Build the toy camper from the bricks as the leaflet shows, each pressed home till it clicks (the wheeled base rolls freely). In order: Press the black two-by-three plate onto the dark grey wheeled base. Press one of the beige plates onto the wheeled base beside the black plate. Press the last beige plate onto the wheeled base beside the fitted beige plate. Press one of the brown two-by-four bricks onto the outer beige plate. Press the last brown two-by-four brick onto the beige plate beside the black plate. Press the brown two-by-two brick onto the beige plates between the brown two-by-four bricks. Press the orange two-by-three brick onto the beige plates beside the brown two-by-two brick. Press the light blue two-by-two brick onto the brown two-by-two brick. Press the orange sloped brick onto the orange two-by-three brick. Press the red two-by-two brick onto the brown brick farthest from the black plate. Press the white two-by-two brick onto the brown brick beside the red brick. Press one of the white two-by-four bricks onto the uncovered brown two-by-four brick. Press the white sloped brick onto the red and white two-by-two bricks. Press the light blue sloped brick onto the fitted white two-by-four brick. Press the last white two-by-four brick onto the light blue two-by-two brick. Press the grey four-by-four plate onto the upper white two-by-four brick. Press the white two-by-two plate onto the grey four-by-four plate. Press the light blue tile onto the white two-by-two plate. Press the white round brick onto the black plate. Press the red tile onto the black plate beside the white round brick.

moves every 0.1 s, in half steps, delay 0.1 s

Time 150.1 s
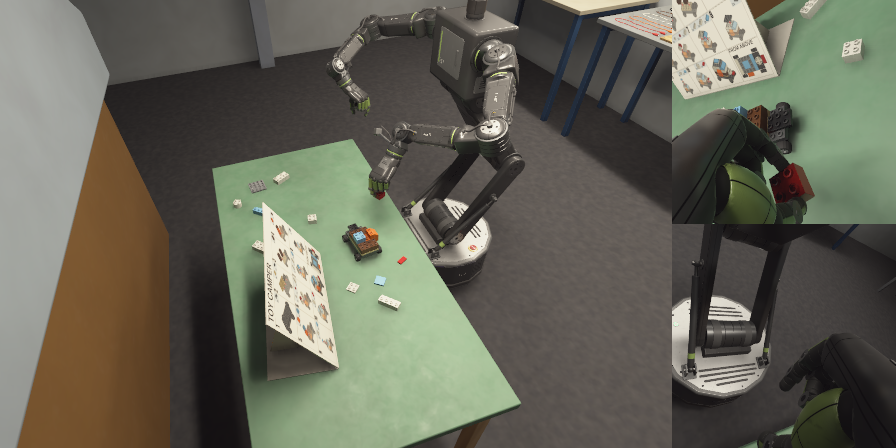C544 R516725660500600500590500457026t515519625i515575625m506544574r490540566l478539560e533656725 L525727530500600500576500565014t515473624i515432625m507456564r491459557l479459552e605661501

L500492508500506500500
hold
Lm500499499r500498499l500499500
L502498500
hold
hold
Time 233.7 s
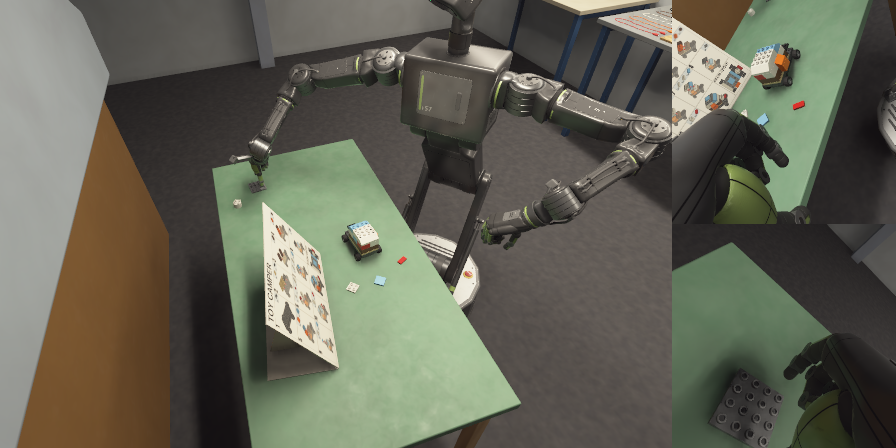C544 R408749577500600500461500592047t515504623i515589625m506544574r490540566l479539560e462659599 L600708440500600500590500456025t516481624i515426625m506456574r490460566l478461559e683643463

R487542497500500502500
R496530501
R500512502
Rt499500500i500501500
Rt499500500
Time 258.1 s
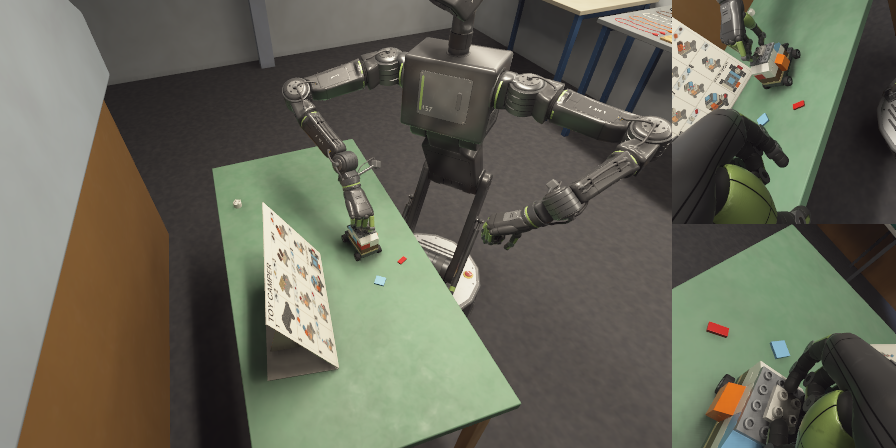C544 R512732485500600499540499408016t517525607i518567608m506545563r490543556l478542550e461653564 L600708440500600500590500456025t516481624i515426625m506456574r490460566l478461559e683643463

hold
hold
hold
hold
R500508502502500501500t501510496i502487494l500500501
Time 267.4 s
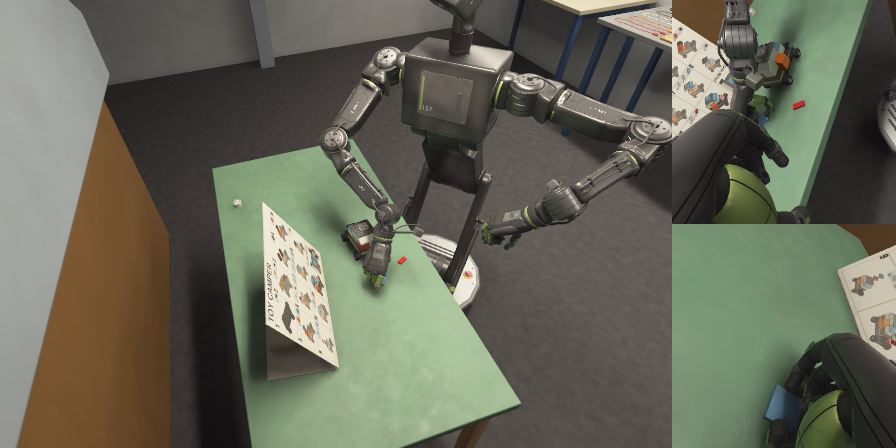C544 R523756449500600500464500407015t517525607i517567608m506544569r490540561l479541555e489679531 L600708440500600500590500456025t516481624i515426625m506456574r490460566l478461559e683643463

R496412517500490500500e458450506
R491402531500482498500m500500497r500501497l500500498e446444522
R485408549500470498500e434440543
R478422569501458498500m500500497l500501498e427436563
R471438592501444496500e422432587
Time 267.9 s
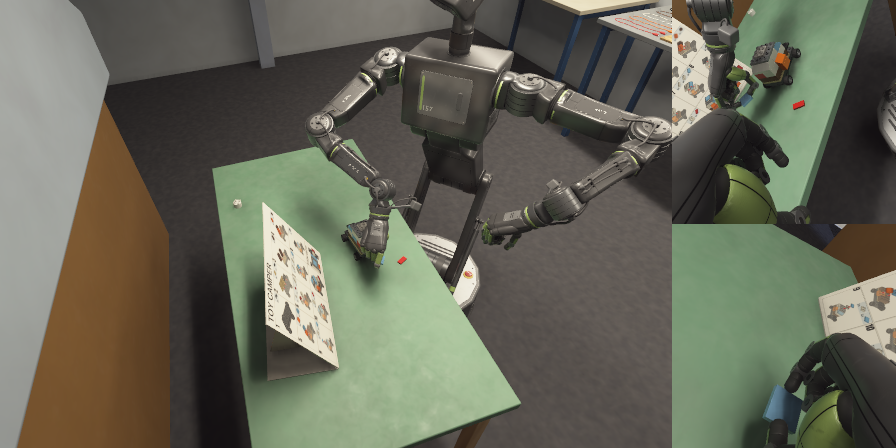C544 R521734457501600499481499402015t517525607i517567608m506544565r490541557l479541552e473664540 L601708440500600500590500456025t516481624i515426625m506456574r490460566l478461559e683643463

R466452607503432495500m500501498r499501499
R467464609503430495500
R469474600502436493500
R479502567501458496500
R491526529500480498500
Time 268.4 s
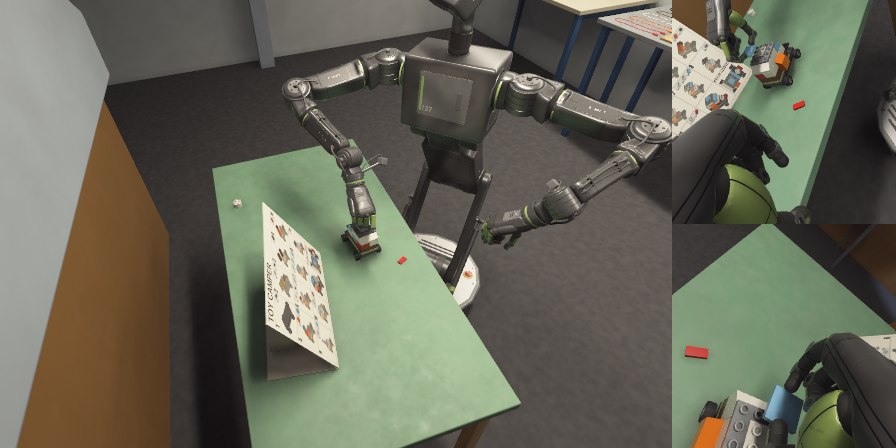C544 R512725484504600501539500408016t517525607i517567608m506545562r490542556l478541551e460648563 L600708440500600500590500456025t516481624i515426625m506456574r490460566l478461559e683643463

R498526511
hold
R499500502502500500500
hold
hold
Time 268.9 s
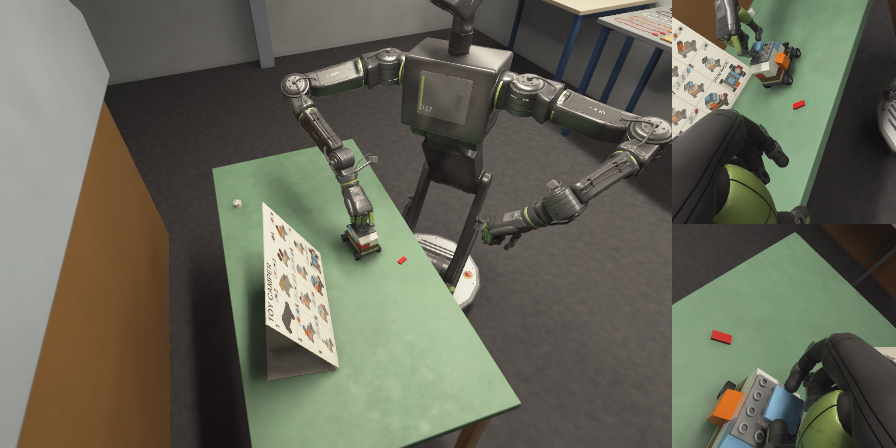C544 R512729485505600503542500409016t517525607i517567608m506545562r490542556l478541551e460649563 L600708440500600500590500456025t516481624i515426625m506456574r490460566l478461559e683643463

R499502502503500495500
R497506503504500491500
R496506501
R499506502e500496498
R501506504500500498500
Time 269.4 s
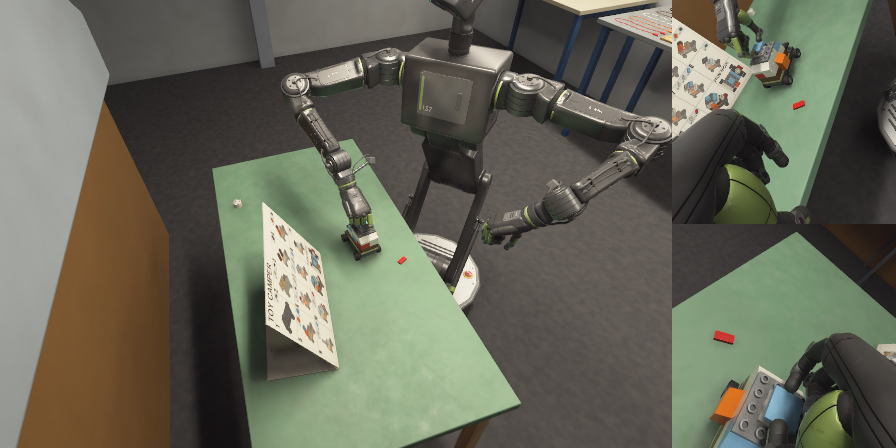C544 R511730485509600505542501409016t517525607i517567608m506545562r490542556l478541551e460649563 L600708440500600500590500456025t516481624i515426625m506456574r490460566l478461559e683643463

R500504502
hold
hold
R499508502502500501500t500509496i502490496r500501500
R499516502t500513495i502486494m500500501
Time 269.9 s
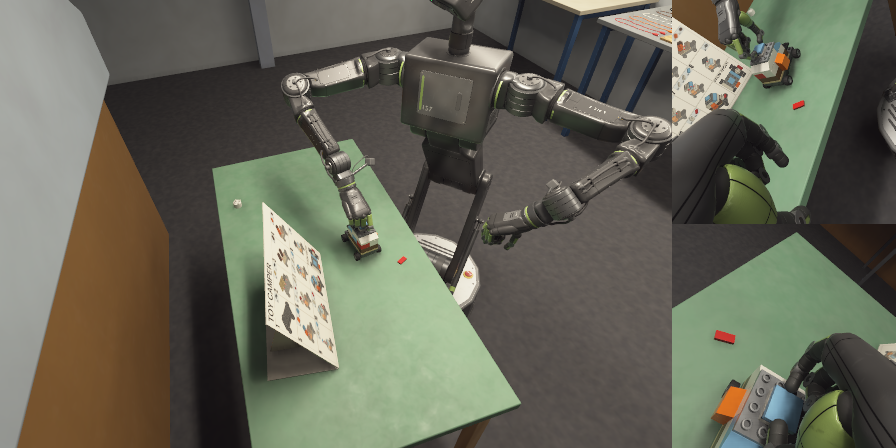C544 R512731485509599505542500409016t517525607i517567608m506545562r490542556l478542551e460649562 L600708440500600500590500456025t516481624i515426625m506456574r490460566l478461559e683643463

R499518502504500501500t501513494i503486494
R499518504505500503500
R498518507r500501499
R500516508
R500508508502500500500
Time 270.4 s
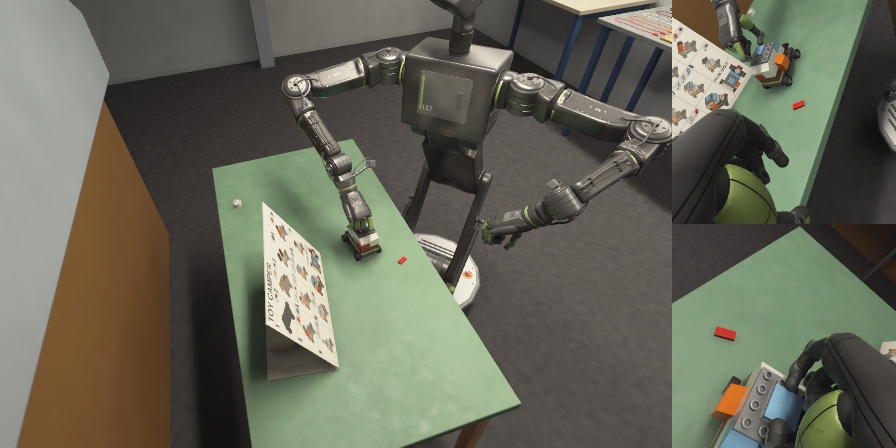C544 R512732485508600506542502409016t518525606i519567607m506545563r490543556l478542551e461649561 L601708440500600500590500456025t516481624i515426625m506456574r490460566l478461559e683643463

R500502508500500498500
R500500508
hold
hold
hold
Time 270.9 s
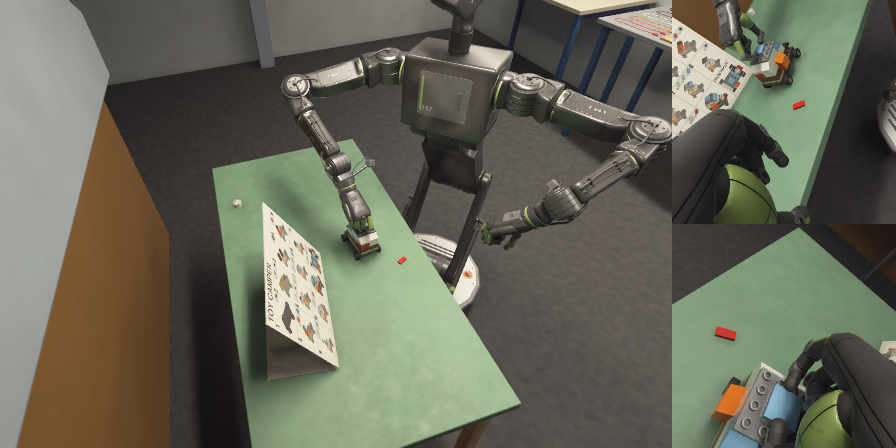C544 R511732485508599506542502409016t518525607i519567608m506545563r490543556l478541551e460649562 L600708440500600500590500456025t516481624i515426625m506456574r490460566l478461559e683643463

hold
R501500504t499507497i500492497
Rt500499500i500499500
R501498504t500498500i500502500
R500492502t500495501i500504500
R500468502t499493500i499509500m500499503r500499502l500499501
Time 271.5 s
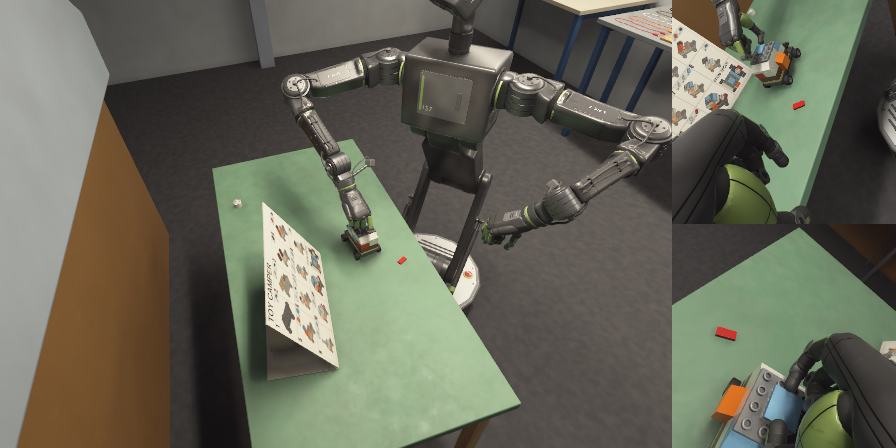C544 R511732485509599506542502409019t518523607i518569608m506545563r490543556l478541551e460649562 L600708440500600500590500456025t516481624i515426625m506456574r490460566l478461559e683643463

R500444502t499496500i499506500m500500506r500500504l501497503
R501438504i499503500m500499507r500499504l501498505
R501446504m500500506r500497504l500499503
R500466502i499500500m500500505r500497504l500500502
Rm500500503r500499505l500500502
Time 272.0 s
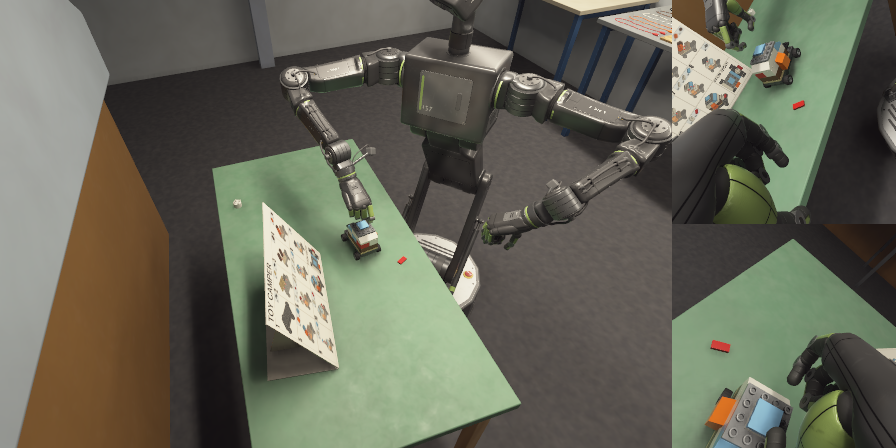C544 R511719485508599506542502409026t517519607i517575608m506544572r490540562l478539556e459643565 L601708440500600500590500456025t516481624i515426625m506456574r490460566l478461559e683643463

hold
Rr500500502l501500502
Rr500500501
Rt500498503i499504505
Rt501491512i498513514
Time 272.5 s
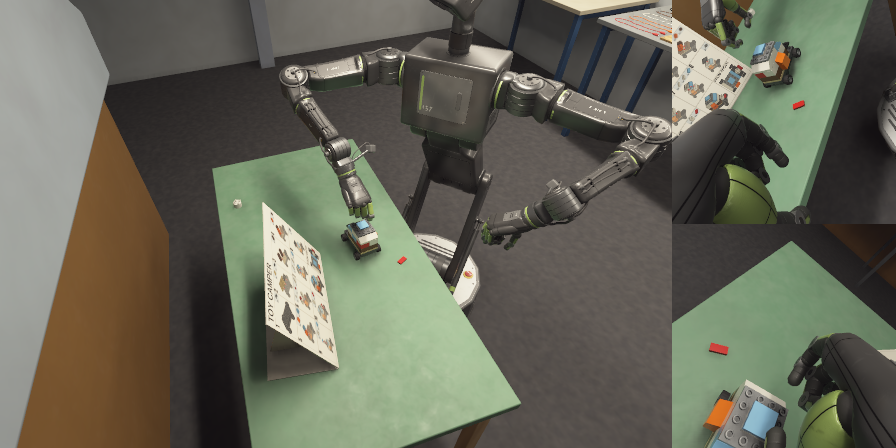C544 R511719485508599506542502409027t517518608i516576609m506544574r490540566l479539558e459643565 L600708440500600500590500456025t516481624i515426625m506456574r490460566l478461559e683643463

Rt501481516i499523515l500500501
Rt497474511i500524508
Rt498480504i501514502
Rt499490500i501506500
Rt500496499
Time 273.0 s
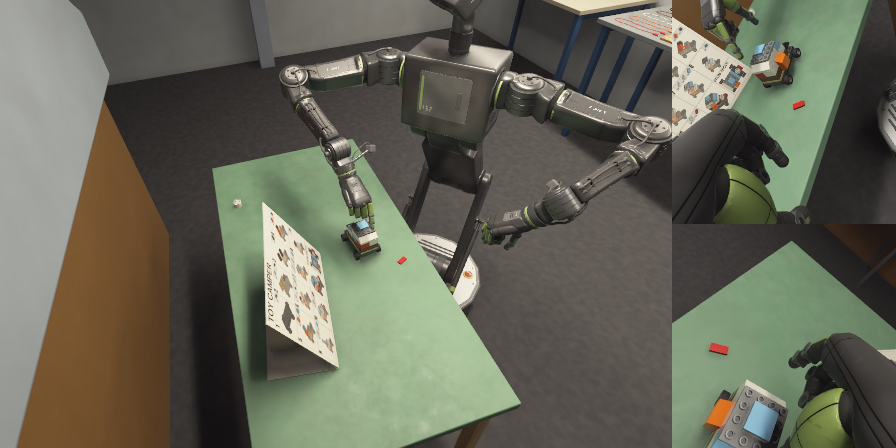C544 R512719485509599506542502409071t516489623i515605624m506544574r490540566l479539559e459643565 L600708440500600500590500456025t516481624i515426625m506456574r490460566l478461559e683643463

hold
R495500505500502500500t499506501i499495501e500494500
R473504517500514500500t500514501i500488501
R446508532498528500500t500514501i500488500
R419516549499542502500i500492499
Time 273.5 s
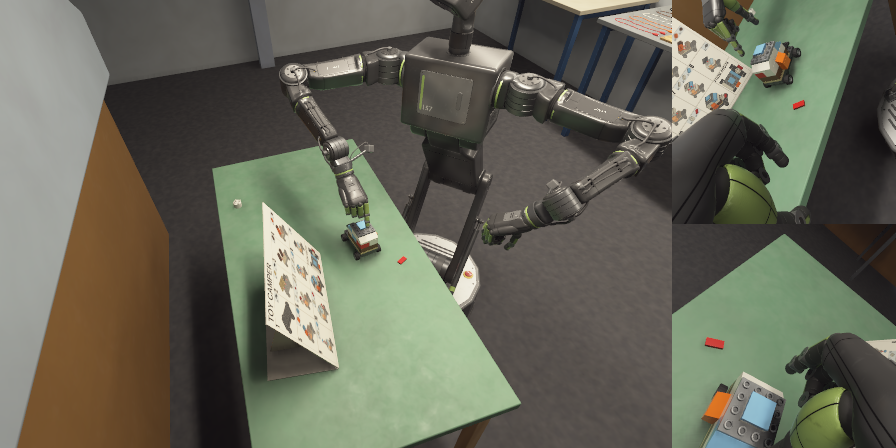C544 R503720490509600504528502404050t515502625i515591625m506544574r490540566l479539559e458643571 L601708440500600500590500456025t516481624i515426625m506456574r490460566l478461559e683643463

R401520559499552502500t500508499i500490499
R394520565499556502500t500512500i500487500
R392522565499556502500t500512500i500488500
R391522561500556502500t500510500i500495500
R391522561501556504500t500502500i500497500
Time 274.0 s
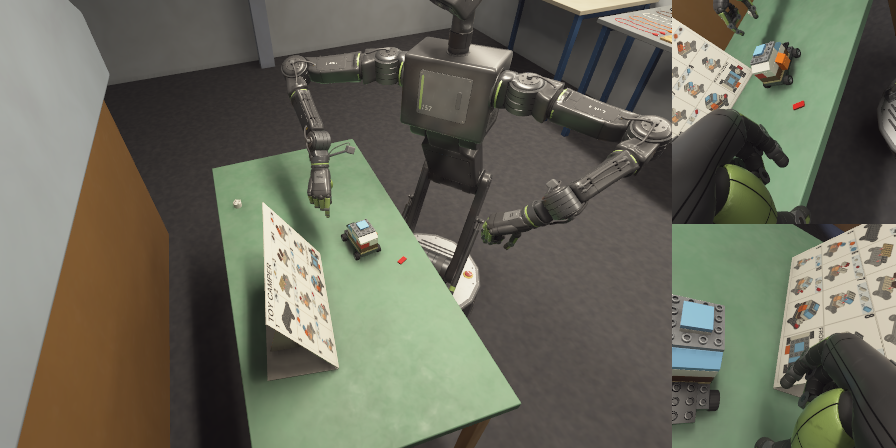C544 R477726505508600500481502402029t515516624i515577625m506544574r490540566l479539559e459647596 L600708440500600500590500456025t516481624i515426625m506456574r490460566l478461559e683643463

R393522561501556504500t500502500
R394522563501558504500i500497500
R392522563501558504500t500508499i501491499m500500498r500500498l500501499
R391520561500556502500t500502500i500498500m500500501r500501500l500500501e507496521
R393520561500556502500t500499500i500503500m500500501r500500501e503494512
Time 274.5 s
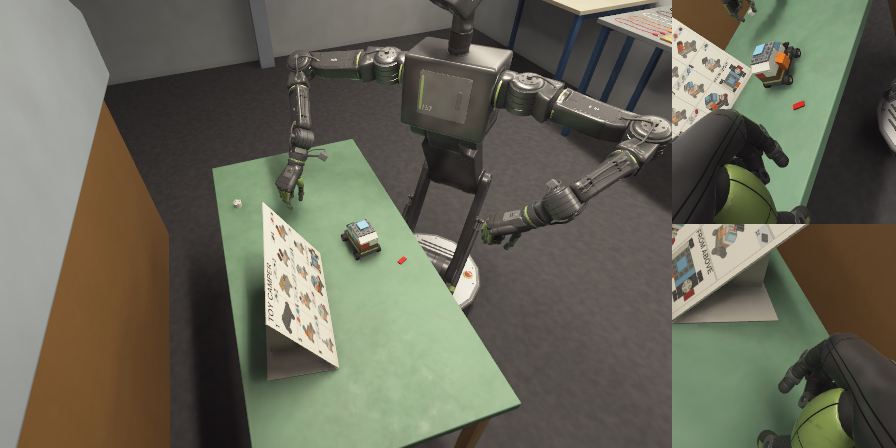C544 R444733523505600497429501429022t515521624i516571625m506543574r490541565l478539559e463647608 L600708440500600500590500456025t516481624i515426625m506456574r490460566l478461559e683643463

R395520561501556504500r500500501
R393520561503556503500
R393520561503556503500
R395522561502556501500
R393520561502558501500
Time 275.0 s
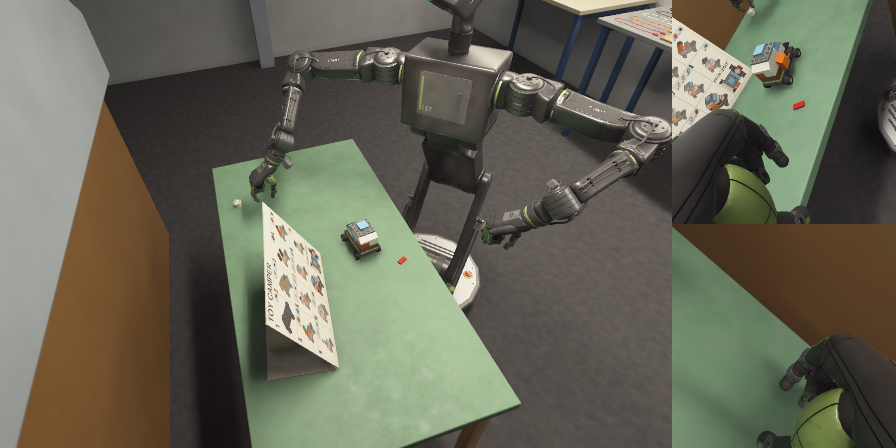C544 R414740539502600498403501475026t515518624i515575625m506543574r490540566l478539560e462648606 L600708440500600500590500456025t516481624i515426625m506456574r490460566l478461559e683643463

R395520561502556501500
R402518555502552501500e488516451
R423514546502542501500
R446508530502530501500
R473506517502516501500
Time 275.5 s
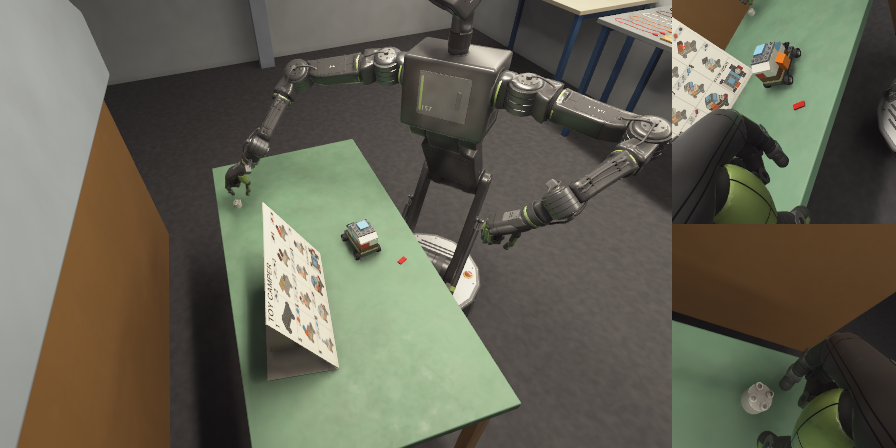C544 R393744551501600500401501513026t515518624i515575625m506543574r490540566l478539560e460652596 L600708440500600500590500456025t516481624i515426625m506456574r490460566l478461559e683643463

hold
hold
hold
hold
R502496500
R501496498
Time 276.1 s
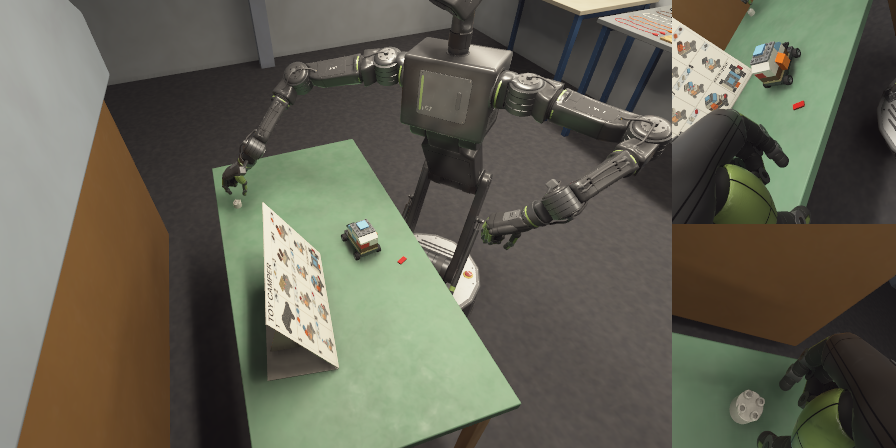C544 R392744551500600500401500515026t515518624i515575625m506543574r490540566l478539560e460653595 L600708440500600500590500456025t516481624i515426625m506456574r490460566l478461559e683643463

hold
hold
hold
R498516490
R493534479498498500500
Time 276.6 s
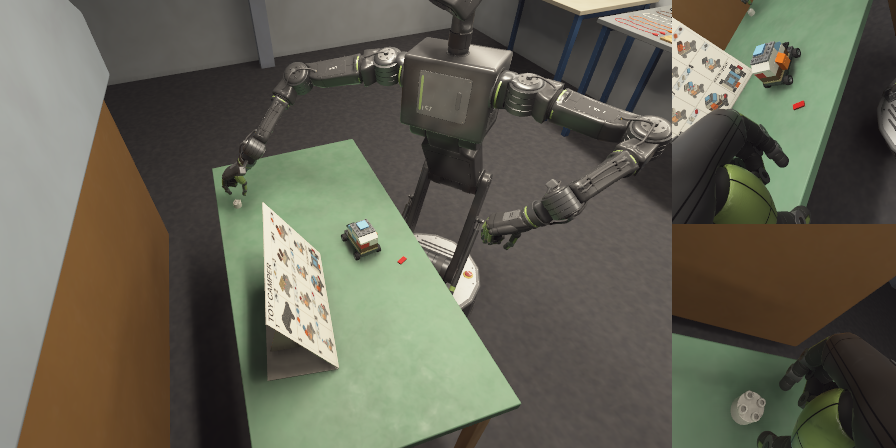C544 R392747550500600500401500515026t515518624i515575625m506543574r490540566l478539560e460654593 L600708440500600500590500456025t516481624i515426625m506456574r490460566l478461559e683643463

R496542483
R498536492
R500520498
hold
hold
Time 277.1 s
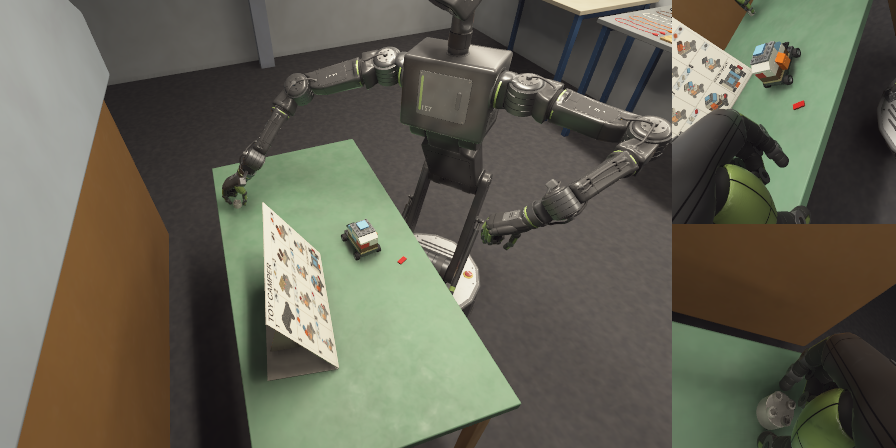C544 R391754548500600499401500514026t515518624i515575625m506543574r490540566l478539560e460659587 L600708440500600500590500456025t516481624i515426625m506456574r490460566l478461559e683643463

hold
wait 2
Rt500505500i500496500
hold
Rt500505500
Rt500504500i500497500
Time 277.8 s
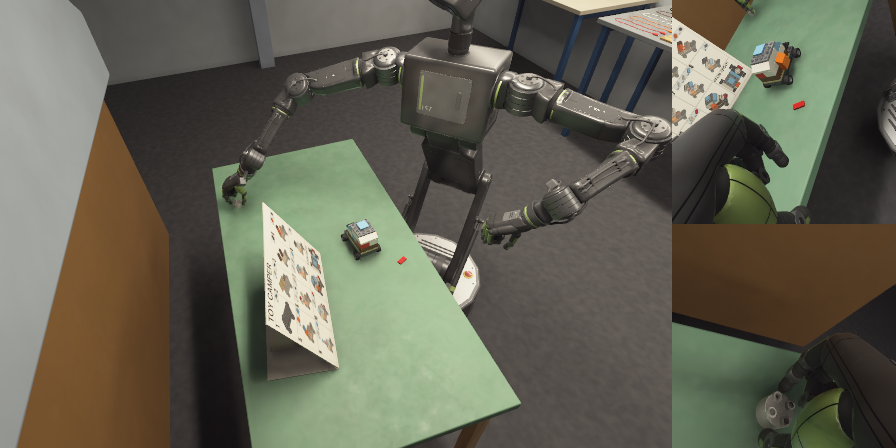C544 R391754548500600499401500514020t515522624i516572625m506543574r490540566l478539560e460659587 L600708440500600500590500456025t516481624i515426625m506456574r490460566l478461559e683643463

Rt500504500i500497500
Ri500497500
Rt499501500i499496500
Rt500507498i500493498m500500499r500500499l501500499
Rt501517495i502484495m500500497r500500497l501500497
R502498501t503525492i504477493m500500497
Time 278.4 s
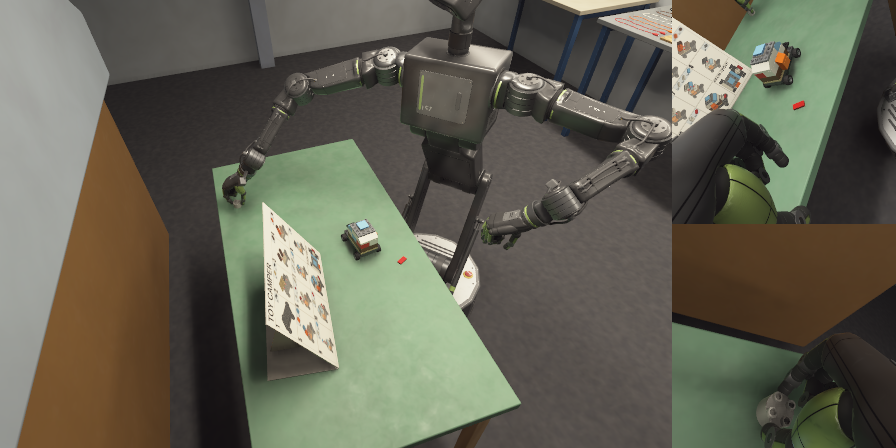C544 R391754548500600499401500514014t515527624i515568625m506544572r490540564l479539558e460659587 L600708440500600500590500456025t516481624i515426625m506456574r490460566l478461559e683643463

R506484501m500500497r500500497l501500497
R512462497i503477492m500500497r500500497l501500497
R536454487500494500500t502524492i502477492m500500497r500500497
R573466472500488500500m500500497r500500497l500500498e498470535
R602478461500486500500t503524492m500500497r500500497l500500498e502474533
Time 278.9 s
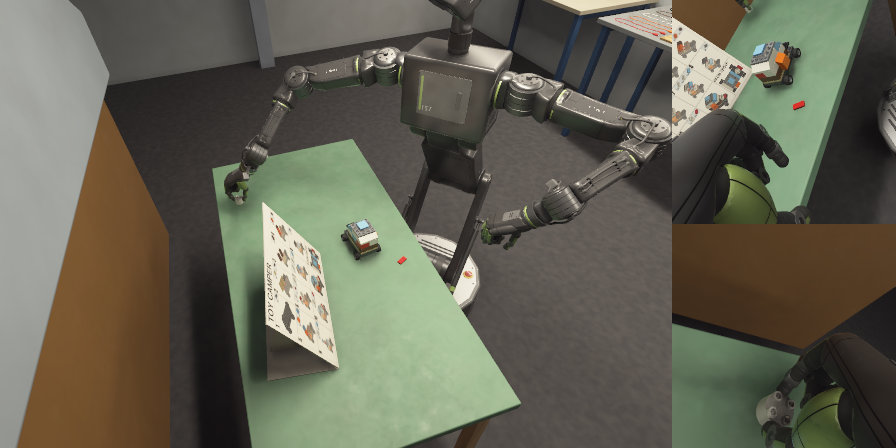C544 R402746543500600499400500509013t515527624i516568625m506544567r490540560l479539554e460653594 L600708440500600500590500456025t516481624i515426625m506456574r490460566l478461559e683643463

R614484454500484500500e501482520
R616486453502482500500m500500497r500501498l500501498e501490512
R618486453502482500500
R616486453500484498500
R616488453500484498500m500501498r499501499l500501499
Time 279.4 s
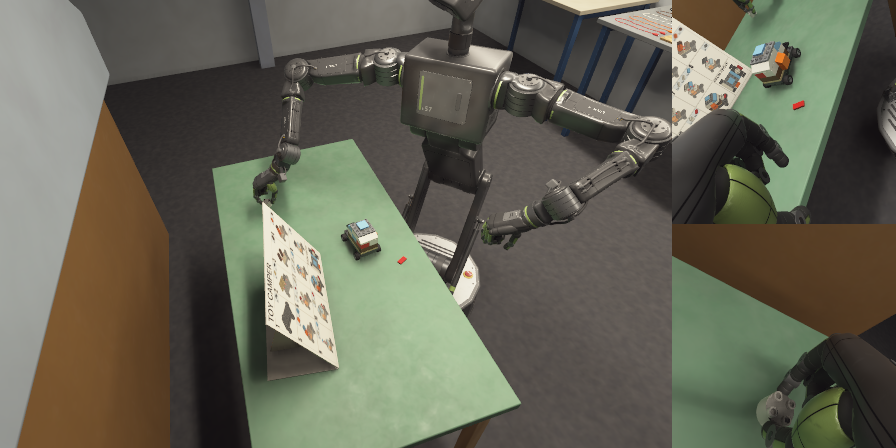C544 R433742530500600500400500493013t515527624i516568625m506544564r491541557l479540552e460651598 L600708440500600500590500456025t516481624i515426625m506456574r490460566l478461559e683643463

R617488455500482500500
R616486453500482500500
R614488454500484498500r500501499l500501500e494510452
R614488454501484498500
R614486454502482500500
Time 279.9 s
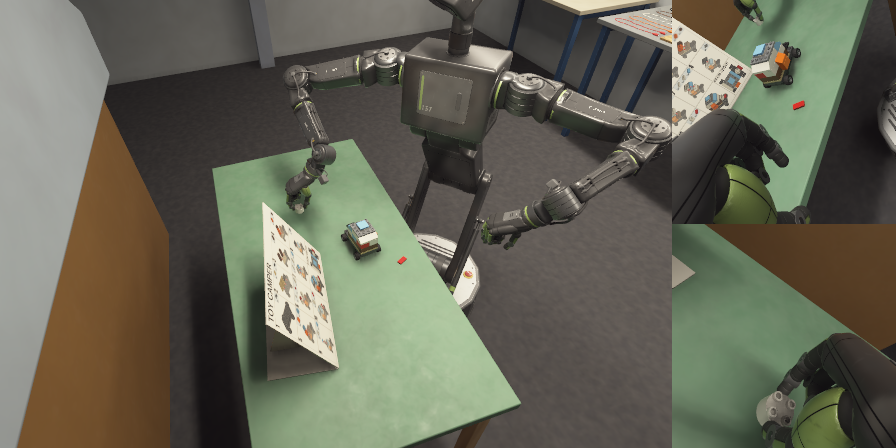C544 R465738518500600500403500477014t515527624i516568625m506545562r490542556l478542551e459655587 L600708440500600500590500456025t516481624i515426625m506456574r490460566l478461559e683643463

R615488456500482500500
R615486456500484498500e509526418
R614486454500484498500e515526408
R610488455500482500500e522530406
R603494458500484500500e530532410
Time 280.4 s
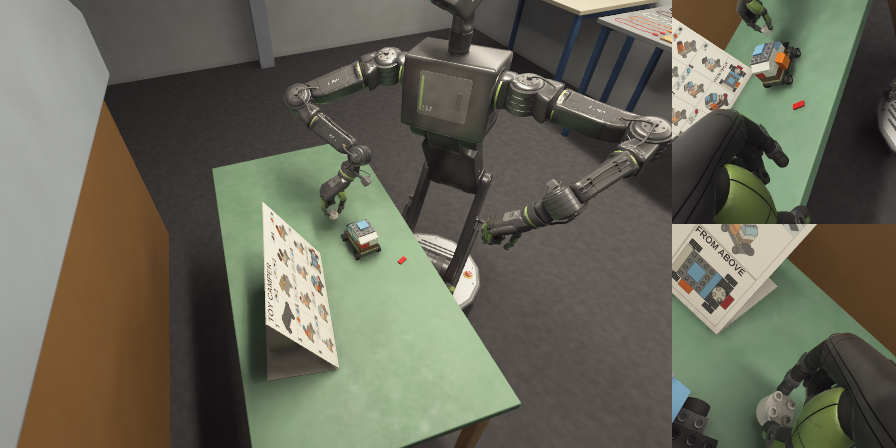C544 R496735505500600500408500462014t515527624i516568625m506545562r490542556l478542551e462663565 L600708440500600500590500456025t516481624i515426625m506456574r490460566l478461559e683643463

R579508470500488500500e530530431
R542528486e520526464
R514532497
hold
hold
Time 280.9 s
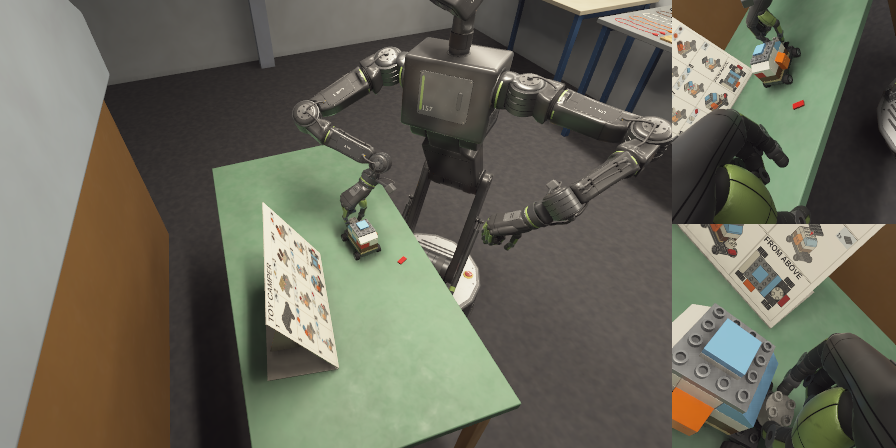C544 R504740502500600500409500458014t515527624i516568625m506545562r490542556l478542551e468669555 L600708440500600500590500456025t516481624i515426625m506456574r490460566l478461559e683643463

R499498502
hold
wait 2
R497500505
hold
hold
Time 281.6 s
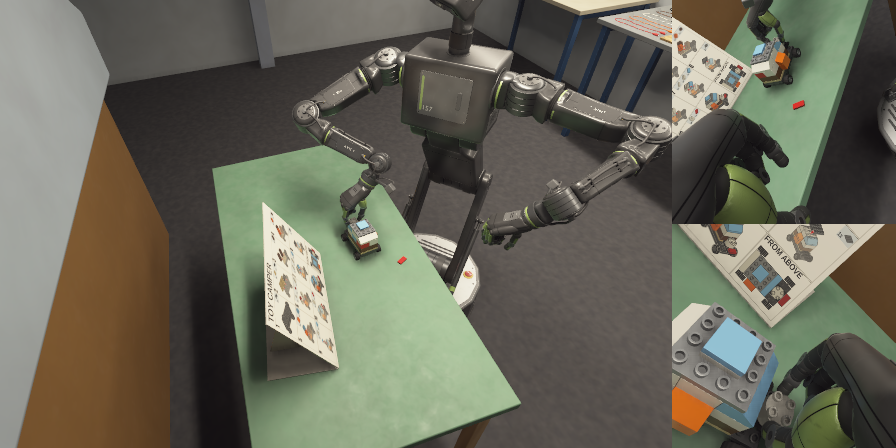C544 R504741502500600500409500458014t515527624i516568625m506545562r490542556l478542551e467669555 L600708440500600500590500456025t516481624i515426625m506456574r490460566l478461559e683643463

hold
R501502496500500498500
R502508491
R502508493
R501506498
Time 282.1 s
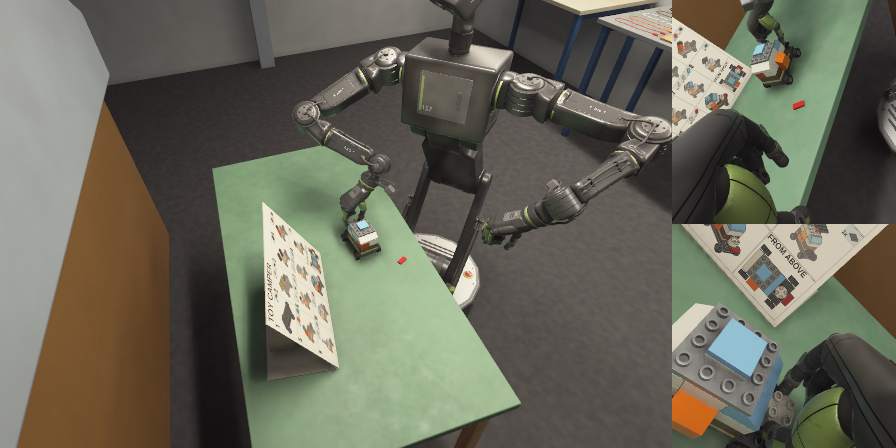C544 R504742501501600500409501458014t515527624i516568625m506545562r490542556l478542551e468669554 L601708440500600500590500456025t516481624i515426625m506456574r490460566l478461559e683643463

R500504500
R500504502
hold
hold
R500510502
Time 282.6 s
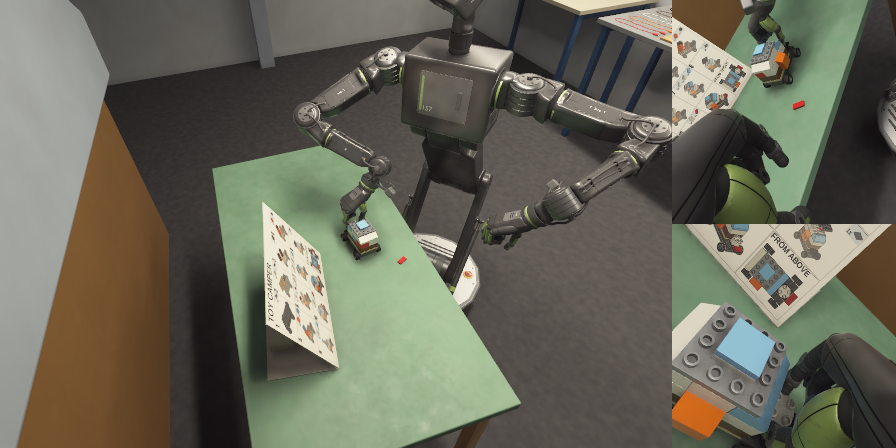C544 R504743500501600500409500458014t515527624i516568625m506545562r490542556l478542551e468670554 L601708440500600500590500456025t516481624i515426625m506456574r490460566l478461559e683643463

R500518502
R499524504
R499524504
R498522507
hold
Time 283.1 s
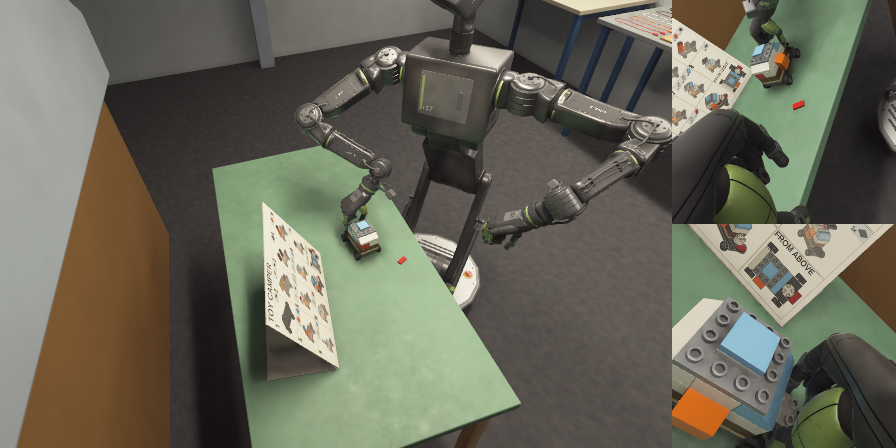C544 R505745500500600499409500458014t515527624i516567625m506545562r490542556l478542551e469671554 L601708440500600500590500456025t516481624i515426625m506456574r490460566l478461559e683643463

R498506509
R498498509
R499498504
hold
hold
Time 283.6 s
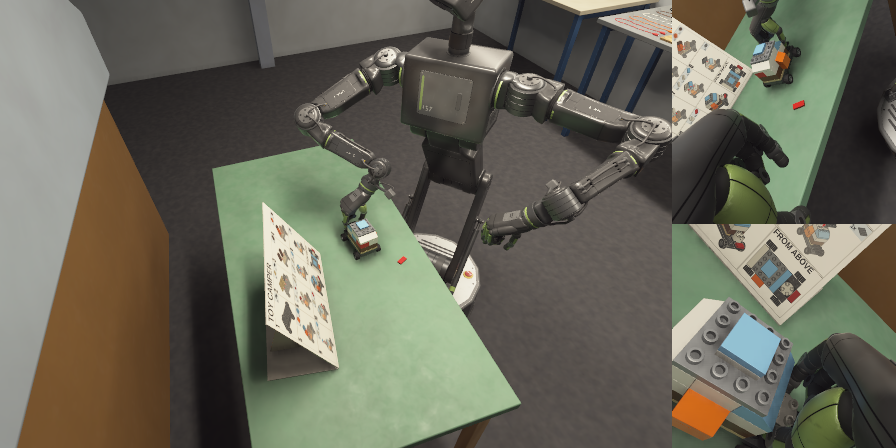C544 R504745500501600500409501458014t515527624i516567625m506545562r490542556l478542551e469671554 L600708440500600500590500456025t516481624i515426625m506456574r490460566l478461559e683643463

hold
Rt501518495i502483495r500501500
Rt501506499i501494499
Rt500499500i500501500r500499500
R500494502t500497500i500503500r500499500
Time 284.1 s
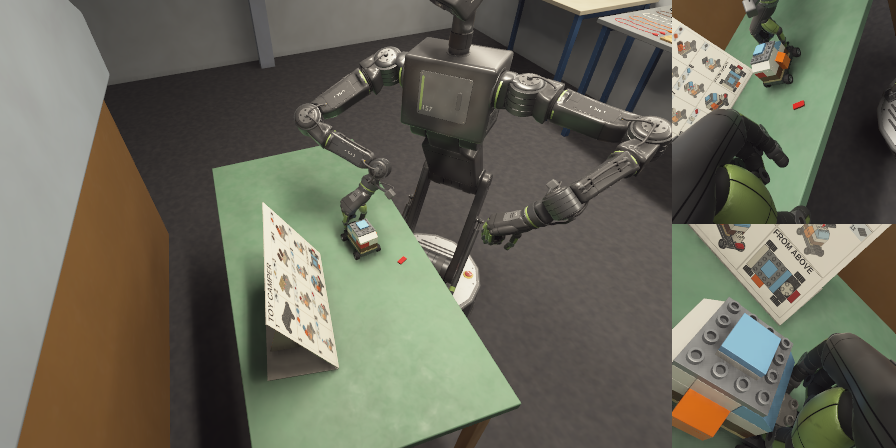C544 R504745500501600500409500458016t515526624i516569625m506545562r490542556l478542551e469671554 L600708440500600500590500456025t516481624i515426625m506456574r490460566l478461559e683643463

R501470504t500495500i500504500e493480496
R499444502t500492500i500506500m500499505r500499502l500499501
R499434502t500495500m500499506r500499506l501498505
R499442502i500501500m500500506l500499504
R499466502m500500506l500499502
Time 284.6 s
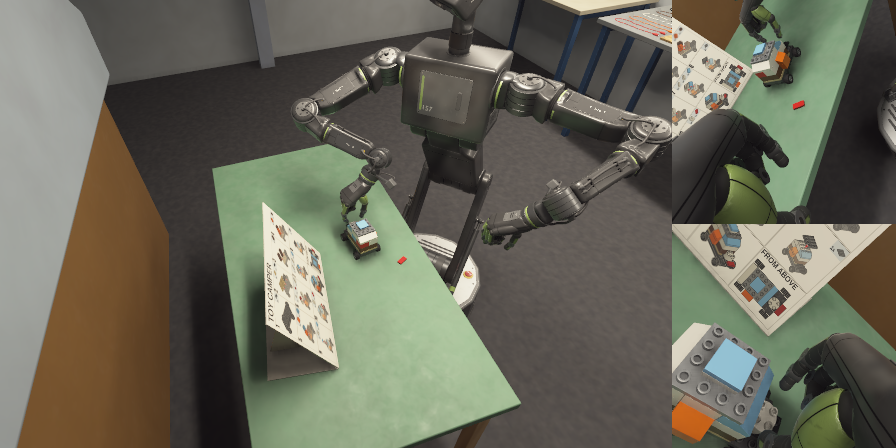C544 R504732500501600500409501458026t515519624i515575625m506544568r490541561l478540555e466665554 L601708440500600500590500456025t516481624i515426625m506456574r490460566l478461559e683643463

R500488502i500499500m500500505r500500502l500500502
Rm500500504r500500502
Rr500500502
Rr500500502l500500501
Rt500497501i499505501
Rt500487502i499515502l501500501
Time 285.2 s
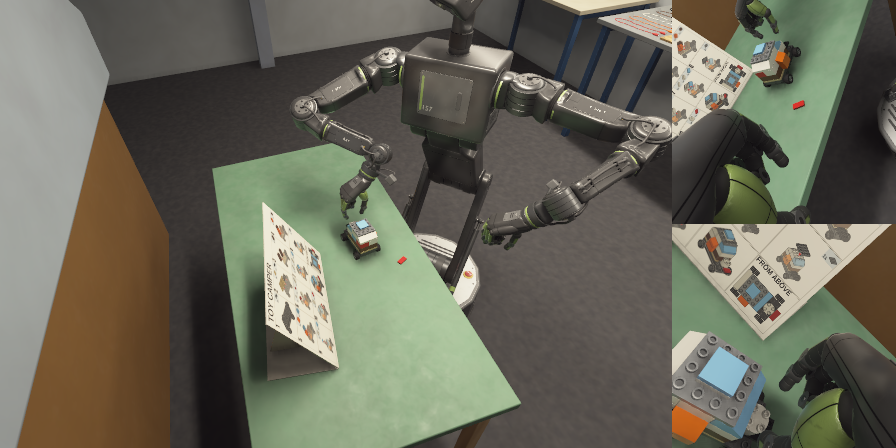C544 R504731500501600500409501458027t515518624i515576625m506544574r490541565l478540558e466665554 L600708440500600500590500456025t516481624i515426625m506456574r490460566l478461559e683643463

Rt500477501i500524500
Rt500476498i500523497r500500501l500500501
Rt501483497i501515497
Rt500491498
Rl501499501
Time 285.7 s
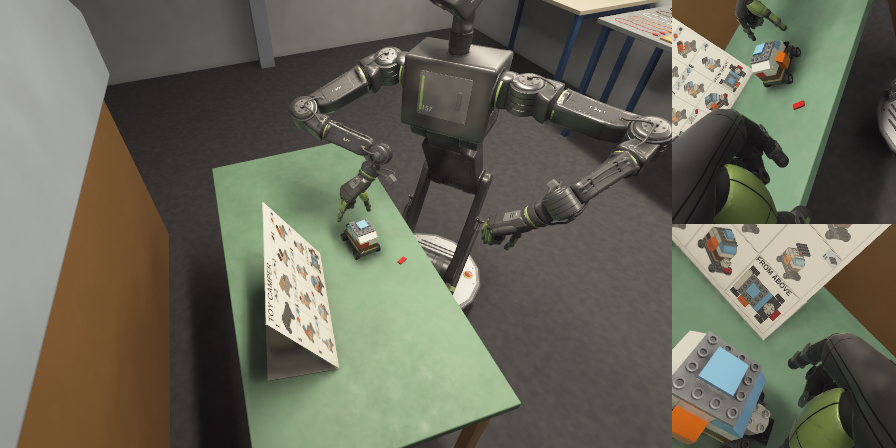C544 R504731500501600500409501458071t515489623i515606624m506544574r490541566l478540559e466665554 L600708440500600500590500456025t516481624i515426625m506456574r490460566l478461559e683643463

hold
R499494502t500510501i500494501
R500468502t500516501i499488502
R509444496500498500500t500514498i499486501e493470487
R541448467500488500500t500511492i500487493e512476450
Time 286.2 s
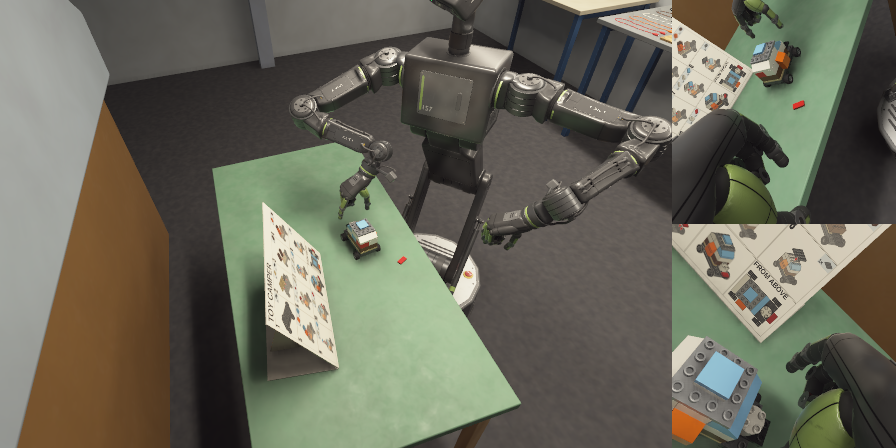C544 R506723499501600500410500457048t515505623i515591625m506544574r490541566l479539560e466662553 L600708440500600500590500456025t516481624i515426625m506456574r490460566l478461559e683643463

R574470441500480500500t501512484i501489488e537496417
R591500426500476502500t501510486i501489484e555514406
R595528425500474502500t500505495i501494494e565524412
R590554431500474500500t499504499i500496500m500500499r500500499l500500499e569532428
R579570437500478500500t500502498i500498497m500500501r500499500l500501500e568538442
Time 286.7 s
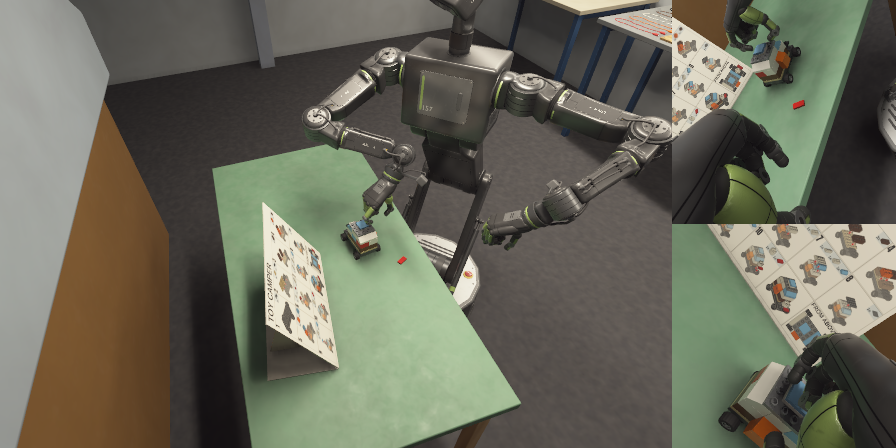C544 R531730479500600501422501437028t516517609i516577612m506544574r490541566l479539559e481665531 L601708439500600500590500456025t516481624i515426625m506456574r490460566l478461559e683643463

R568582448498482500500e566542457
R554586458498484499500t500501498m500500501l500500501e559544471
R531576476498490499500t501504498i501497498m500500499e542538488
R511560493t500501499i500499500
R500534500
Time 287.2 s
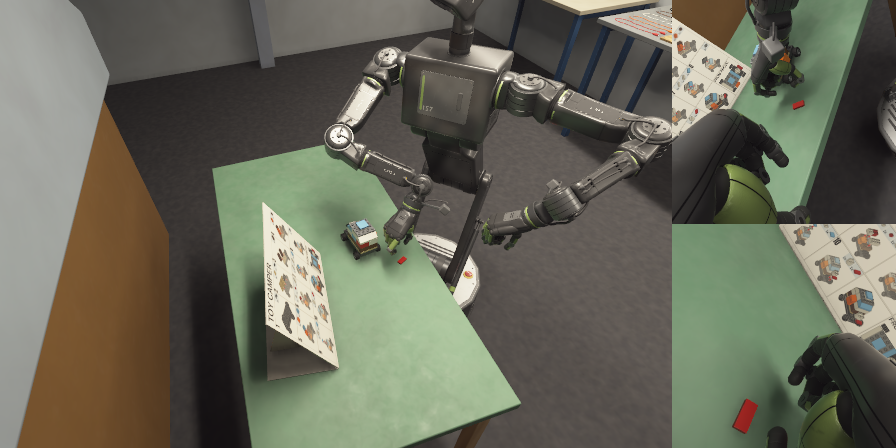C544 R541749471500600501428500430024t516520606i516574607m506544574r490540566l479539560e494675524 L601708440500600500590500456025t516481624i515426625m506456574r490460566l478461559e683643463

R499512502
Rm500500501
hold
R500502502
R508518498500498500500
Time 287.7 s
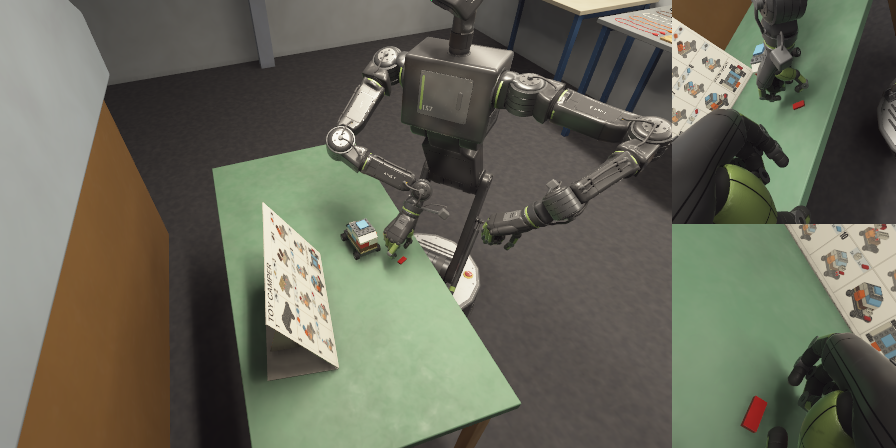C544 R541751471500600500428500430025t516519606i516575608m506544575r490540566l479539560e495677524 L601708440500600500590500456025t516481624i515426625m506456574r490460566l478461559e683643463

R514536497
R512542497
R506536499
R500520502
hold
